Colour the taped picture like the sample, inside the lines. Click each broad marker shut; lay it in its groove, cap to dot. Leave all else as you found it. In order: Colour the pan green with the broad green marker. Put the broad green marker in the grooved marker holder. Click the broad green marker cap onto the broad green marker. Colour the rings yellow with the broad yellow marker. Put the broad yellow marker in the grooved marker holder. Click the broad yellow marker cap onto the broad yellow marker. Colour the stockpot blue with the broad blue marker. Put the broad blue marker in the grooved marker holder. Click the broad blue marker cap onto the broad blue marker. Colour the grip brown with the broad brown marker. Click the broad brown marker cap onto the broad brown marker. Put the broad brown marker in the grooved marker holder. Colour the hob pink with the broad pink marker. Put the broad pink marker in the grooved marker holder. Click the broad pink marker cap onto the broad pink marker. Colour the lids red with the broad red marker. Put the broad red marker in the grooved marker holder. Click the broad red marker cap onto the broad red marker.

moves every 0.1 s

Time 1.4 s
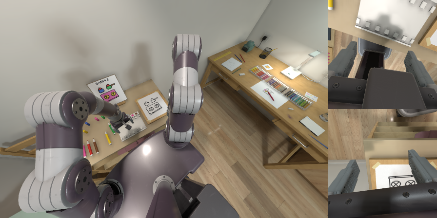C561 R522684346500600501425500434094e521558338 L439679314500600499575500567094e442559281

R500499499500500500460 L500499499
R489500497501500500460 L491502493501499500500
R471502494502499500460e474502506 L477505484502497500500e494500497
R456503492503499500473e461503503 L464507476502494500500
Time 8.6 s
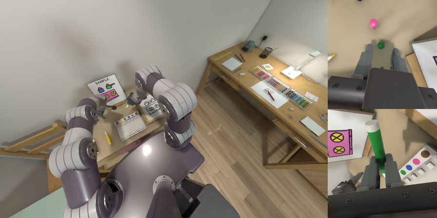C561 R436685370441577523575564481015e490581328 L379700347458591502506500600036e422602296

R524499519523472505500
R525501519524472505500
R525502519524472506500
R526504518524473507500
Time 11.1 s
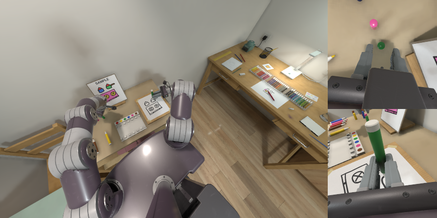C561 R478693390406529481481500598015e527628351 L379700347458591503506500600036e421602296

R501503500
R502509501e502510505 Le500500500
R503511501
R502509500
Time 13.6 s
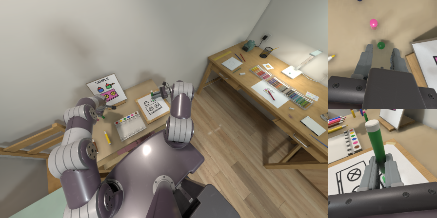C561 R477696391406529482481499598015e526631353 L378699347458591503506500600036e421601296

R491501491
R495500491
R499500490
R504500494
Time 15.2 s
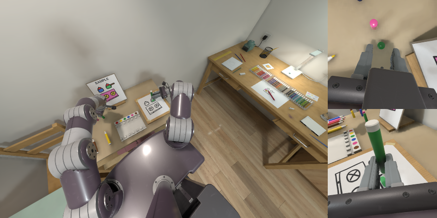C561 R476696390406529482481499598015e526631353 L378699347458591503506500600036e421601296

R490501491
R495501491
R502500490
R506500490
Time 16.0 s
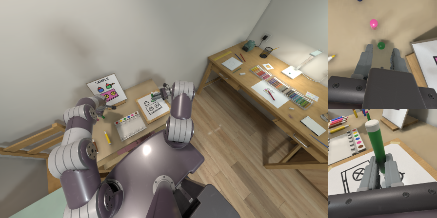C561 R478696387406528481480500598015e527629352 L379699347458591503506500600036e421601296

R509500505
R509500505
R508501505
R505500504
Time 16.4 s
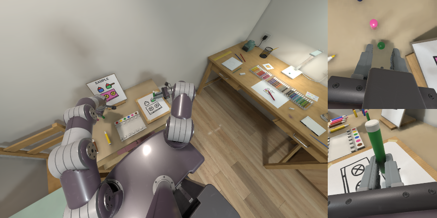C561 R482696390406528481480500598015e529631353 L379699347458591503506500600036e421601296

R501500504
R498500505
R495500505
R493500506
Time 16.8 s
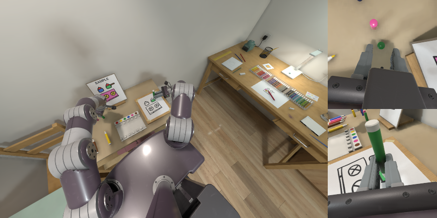C561 R481696392406529481480500598015e528632353 L379699347458591503506500600036e421601296

R493500505
R494500501
R494500497
R493501494
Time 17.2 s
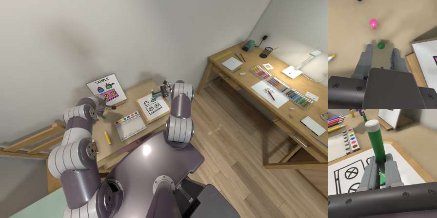C561 R479696393406529481481500598015e527632354 L379699347458591503506500600036e421601296

R491501492
R490501491
R490501491
R491501492
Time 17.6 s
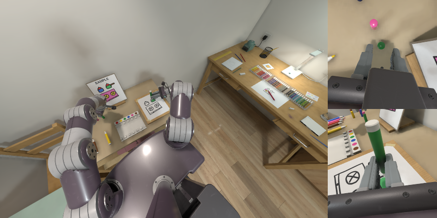C561 R475696391406529482481499598015e525631353 L378699347458591503506500600036e421601296

R492501493
R496501492
R500500491
R503500491
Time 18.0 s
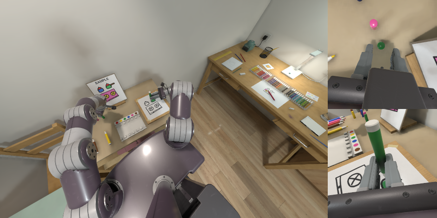C561 R474696388406529482481499598015e524629352 L379699347458591503506500600036e421601296

R504500491
R503500494
hold
hold
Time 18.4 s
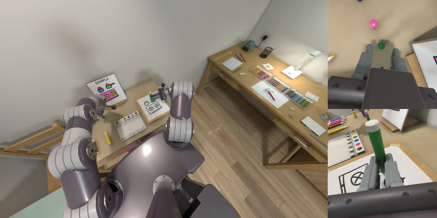C561 R475696387406529482481500598015e525628352 L379699347458591503506500600036e421601296

R502500497
R504500497
R505500497
R504500498
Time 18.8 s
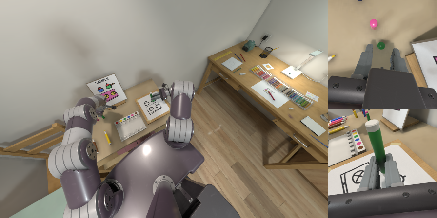C561 R476696386406528481481500598015e526628352 L379699347458591503506500600036e421601296

R503495499
R501491499
R500492498
hold
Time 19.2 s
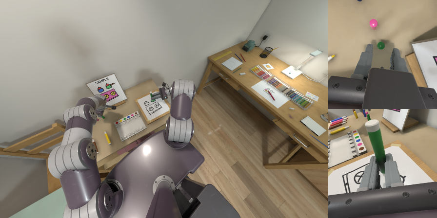C561 R477694386406529481481500598015e526626351 L379699347458591503506500600036e421601296

R500498499
hold
R500497499
R500489499
R500481498
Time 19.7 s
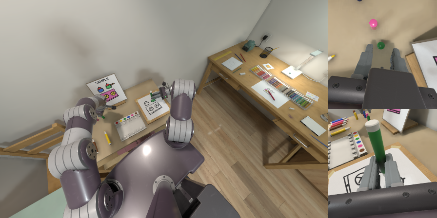C561 R477691386406529482481500598015e526624351 L379699347458591503506500600036e421601296

R500479497
R501481497
R501488497
R500495498
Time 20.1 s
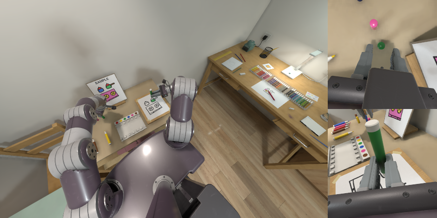C561 R477685386406529481481500598015e526617351 L379699347458591503506500600036e421601296

hold
hold
L497510498
L493521498
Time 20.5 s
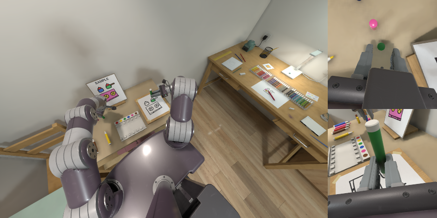C561 R477685386406529481481500598015e526617351 L378702347458591502506500600036e421602296

L492523499500500501500
L493519499
L494516499
L495512499
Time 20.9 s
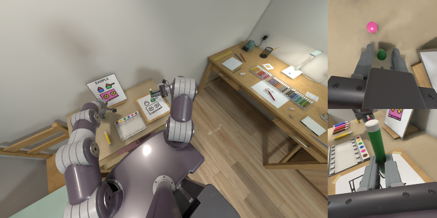C561 R477685386406529481480500598015e526617351 L375710347457590502506500600036e419612296

L497506499
hold
hold
L500499499500500500464
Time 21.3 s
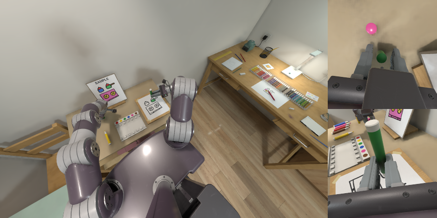C561 R477685386406529481480500598015e526617351 L374712347457590503506500600035e419614296

hold
hold
hold
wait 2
R496500490491507498500 L503488498502500499500
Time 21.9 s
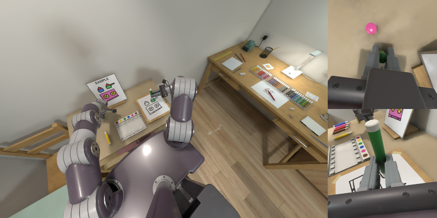C561 R477685385406529482482501598015e526617350 L374711347458590503506500600016e419614296

R493501482481514495500 L509477496506500497500
R490500475475518494500 L525475489514499491500
R488501472473519494500 L540479483523498485500
R487502470472519494500 L549481479526498481500
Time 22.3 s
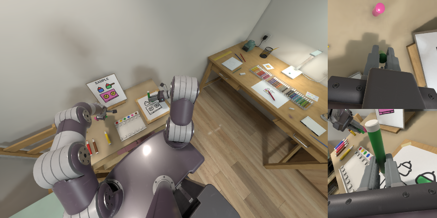C561 R472686375406533497510539592015e524608345 L387702343470592525502474597016e420596290

R486502471471519495500 L552484477526499479500
R486503472471519497500 L553486476524499479500
R486504472471519498500 L553487475522499479500
R486504473471519499500 L553489475521499479500
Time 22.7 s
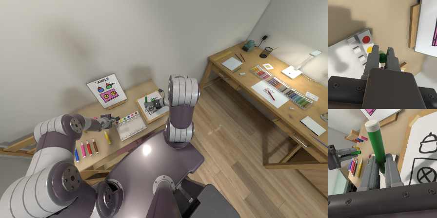C561 R466688365407537507532569565015e520601340 L406696335492585553490447584016e423584276

R486504473471519500500 L553490475520500479500
R486504474470518500500 L553489476521501478500
R487504474470517501500 L553489478521502478500
R488505475470516501500e482496512 L549491485519503481500
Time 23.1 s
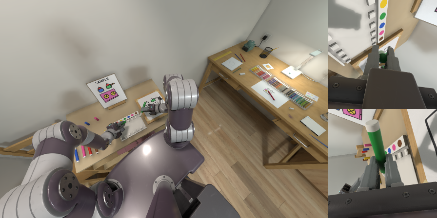C561 R460691353411542515544589511015e514598338 L431691325517561577469429563016e424585272

R489506476469516500500 L542494493515504484500
R490507478469516500500 L525497498508503491500
R491507478469516500500 L509499498503501496500
R492505479473514500500
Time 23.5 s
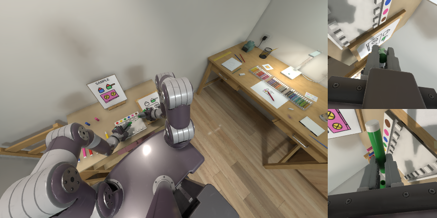C561 R455695344414549515540582460015e505598340 L439691324526550582463427557016e425593272

R494505482478511499500
R497503490487507499500
R499500497
hold
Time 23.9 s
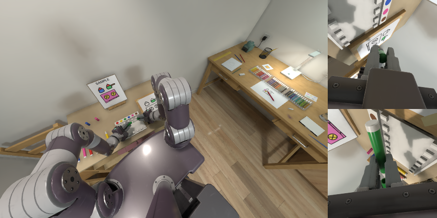C561 R454697340416552514537574444015e500598339 L439691324526550582462427557016e425593273

hold
L505503499
L509505500501501500500
L509504503
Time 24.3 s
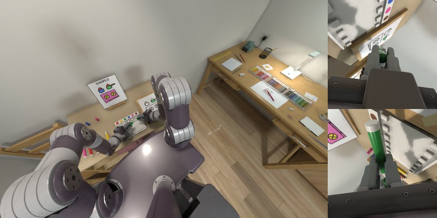C561 R454697340416552514537574444015e500598339 L441692324526550582463426557016e426594274

L507503506
L507502506
L506501505e508502500
L504500503
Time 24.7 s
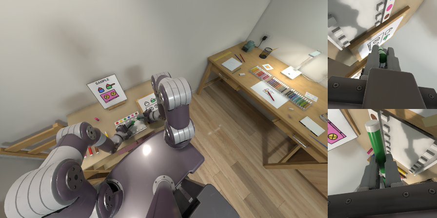C561 R454696340416552514537574444015e500597339 L444693327527550582463426557016e429595275

hold
hold
hold
L504501505
L509503509
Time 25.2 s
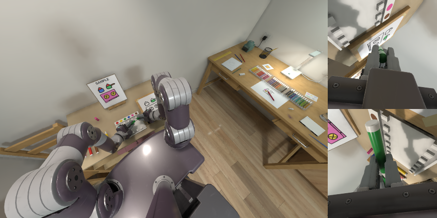C561 R454696340416552514537574444015e500597339 L445693328527550583463426556016e430596275

L510503509
L509502508
L507502508
L508502507
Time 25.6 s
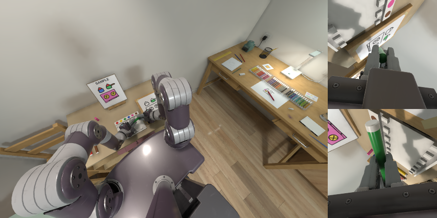C561 R454696341416553515537574444015e501597339 L448695332526550583463426556016e434597277

R497498495499499501500 L509502509
L510503510
L509503509
R494497492 L508502508
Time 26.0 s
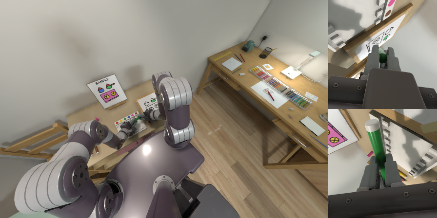C561 R455696342417554516538574444016e501597339 L449695333526550583462426556016e435598278

hold
hold
L503500503
L500499499
L497498496
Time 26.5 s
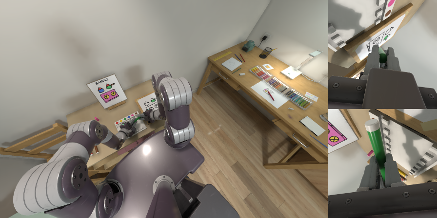C561 R455696342417554515537574444015e501597339 L448695332526550583463426556016e434597278

L496498494
L497498495
hold
hold
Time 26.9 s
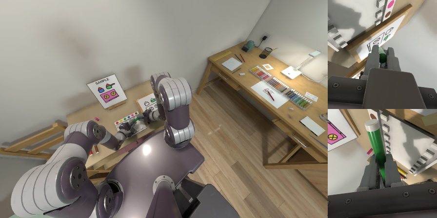C561 R454696340416553514537574444015e500597339 L447695331526550582463426557016e433596277

L499499498500501499518
hold
R501499499500499501500 L500498498
hold
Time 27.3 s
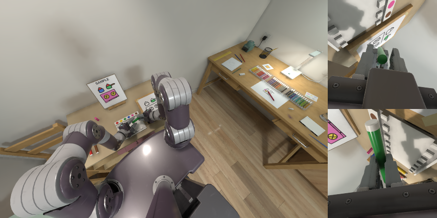C561 R454696340416552514537574444015e501597339 L447695331527550582463427557034e433596277

R501500500 L500498497
R506502506 L497494490
R510504512499501499500 L493489482
R508504510494506496500 L485489480499498502500
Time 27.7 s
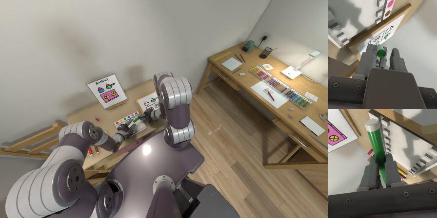C561 R456697343416552513537574443015e504598341 L446692327527550582463427557034e431594275

R502504504489512493500 L476493482496497505500
R493504496485519489500 L460501490492495510500
R487503491482524488500 L446508497488493514500
R485502488482527489500 L440510500486493515500
